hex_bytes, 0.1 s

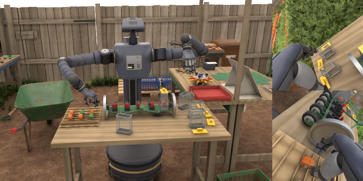R -318 675 1640, 0 100 0, 100 0 7, 36, tips 15 21 124, 23 71 125, 6 72 125, -10 40 66, -21 40 59. L 332 436 1668, 0 100 0, -7 0 100, 96, tips 15 12 123, 21 -106 124, 4 -106 125, -13 -107 122, -28 -104 102. Base. Camera 750, 0 33 94, 100 1 0

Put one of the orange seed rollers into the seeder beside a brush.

7FA80187F800800800B5680080C8008007E88008007E8800800800800800800800800800800800800800000800800800800800800800800800800800800800800800800800800
